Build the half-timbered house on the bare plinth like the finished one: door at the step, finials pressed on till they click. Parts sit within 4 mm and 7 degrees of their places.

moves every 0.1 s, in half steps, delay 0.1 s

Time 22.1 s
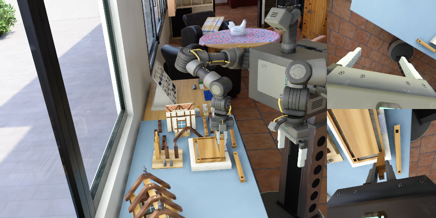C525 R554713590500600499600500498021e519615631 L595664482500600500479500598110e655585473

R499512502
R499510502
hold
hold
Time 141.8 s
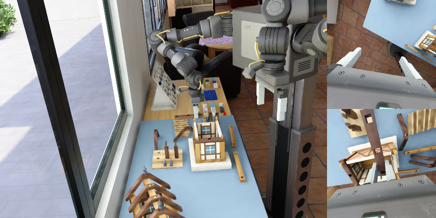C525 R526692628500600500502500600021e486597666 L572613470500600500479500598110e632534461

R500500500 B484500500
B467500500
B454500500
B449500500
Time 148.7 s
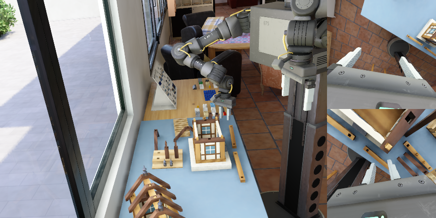C525 R568709645500600500421500562034e516620673 L596613482500600500479500598110e656534474

R527554509500460500500
R527560507500460500500
R527566507498462499500
R526570506498464499500
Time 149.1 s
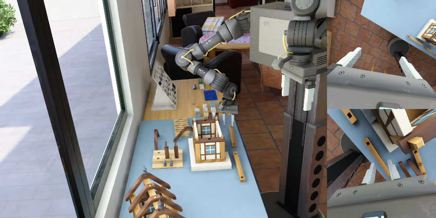C525 R573721647500600501407500537034e521630676 L596613482500600500479500598110e656534474

R523570507500468500500e530540521
R517556507499474502500e523530512
R512538503497482501500e518522518
R506520500498490499500e516518524
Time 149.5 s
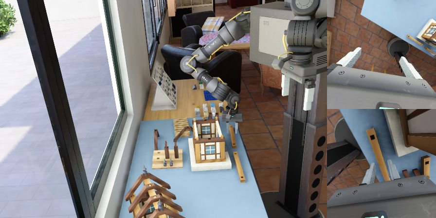C525 R578735648500600501401500515034e528639680 L596613482500600500479500598110e656534474

R503508499e511512520
Re506504511
hold
hold
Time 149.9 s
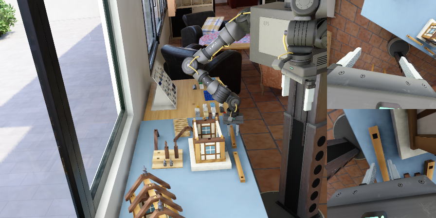C525 R579737648500600500401500511034e530641684 L596613482500600500479500598110e656534474

R500500500
hold
R500504500
R497512501500498500500
R497520501
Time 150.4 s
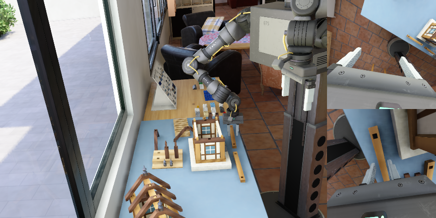C525 R579738648500600500401500511034e530641684 L596613482500600500479500598110e656534474

R500528500
R502528501
R502522501
R500512500
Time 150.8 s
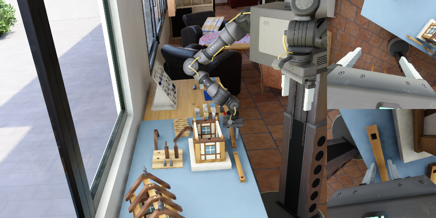C525 R578743648500600500400500510034e532643685 L596613482500600500479500598110e656534474

hold
hold
hold
R500500500500500500466
hold
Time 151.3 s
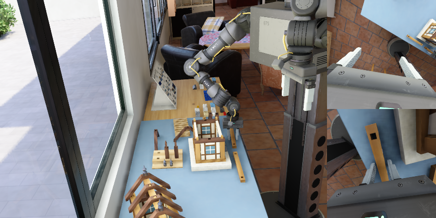C525 R578744648500600500400500510034e532644685 L596613482500600500479500598110e656534474

hold
hold
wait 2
R500492500
R500478500
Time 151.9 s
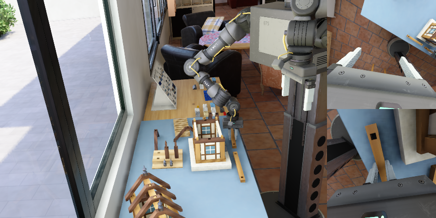C525 R578744648500600500400500510021e532644685 L596613482500600500479500598110e656534474

R498460499
R498444495
R496426488
R490408478
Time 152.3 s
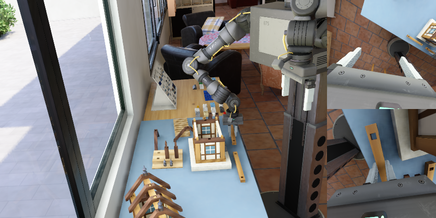C525 R578737648500600500400500510021e530641685 L596613482500600500479500598110e656534474

R481400468e457450415
R474400459502498501500e453432396
R467402449e450408382
R458406444502498501500e456396397
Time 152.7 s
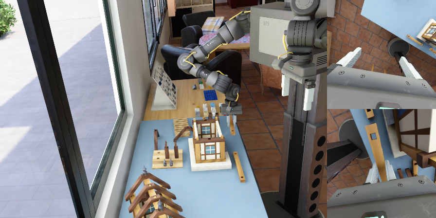C525 R575718642500600499400500510021e522631671 L596613482500600500479500598110e656534474

R453412441502496501500e460384414
R448414442e468376437
R442422441e475386466
R430436438500498500500e480404496
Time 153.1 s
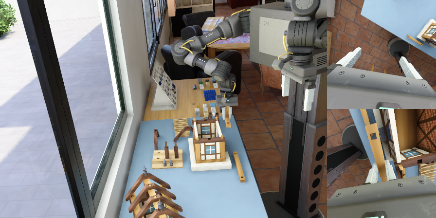C525 R566699630500600500400500508021e514608653 L596613482500600500479500598110e656534474

R420458438500496500500e485432515
R407478442500494500500
R399492447
R394498453500496500500
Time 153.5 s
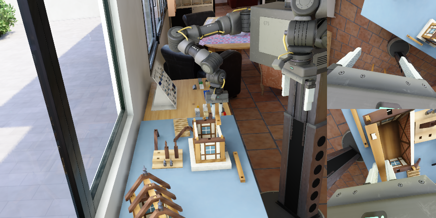C525 R550690617500600500400500505021e511593654 L596613482500600500479500598110e656534474

R398506464
R409518475
R432530487499498502500
R457534493
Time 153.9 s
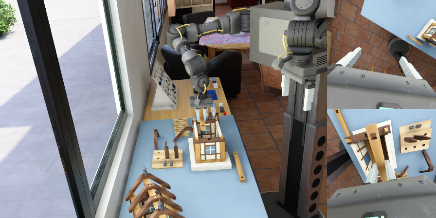C525 R530691609500600501400500503021e510591658 L596613482500600500479500598110e656534474

R482528497
R494516500
R500506500
hold
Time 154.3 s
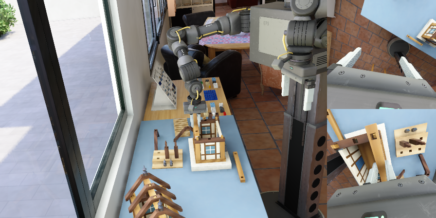C525 R524696608500600500400500502021e510595658 L596613482500600500479500598110e656534474

hold
hold
R501502498
R501506498
R503508499
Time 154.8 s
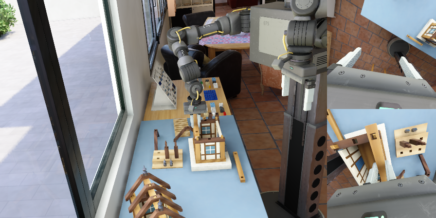C525 R524697608499600500400499502021e510595658 L596613482500600500479500598110e656534474

R502508501
R499510502
R499514502
R500516500
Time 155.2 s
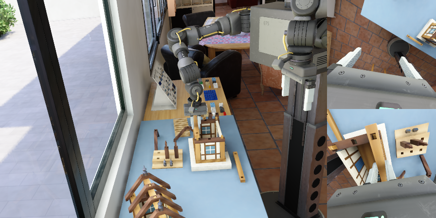C525 R524699608499600500400499502021e510596657 L596613482500600500479500598110e656534474

R500514500
R500510500
R500510500
R502512501
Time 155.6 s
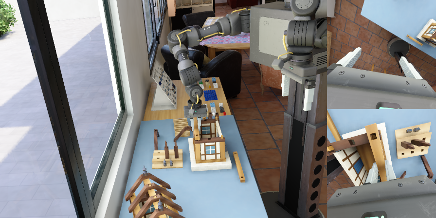C525 R524702608499600500400499502021e511598657 L596613482500600500479500598110e656534474

R502514501
R500512500
hold
R500502500
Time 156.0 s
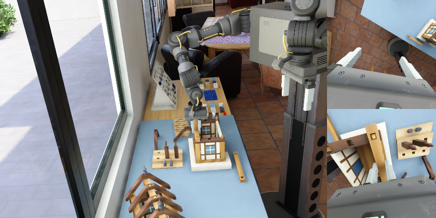C525 R524704608499600500400499502021e511600657 L596613482500600500479500598110e656534474

hold
hold
R499502502500500500513
hold
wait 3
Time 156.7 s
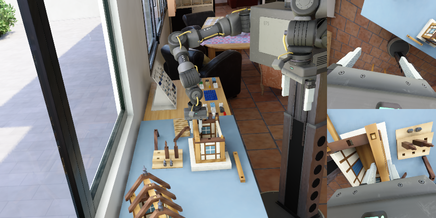C525 R524705608499600500400499502034e511601657 L596613482500600500479500598110e656534474

hold
R503486499
R503466499
R509446493
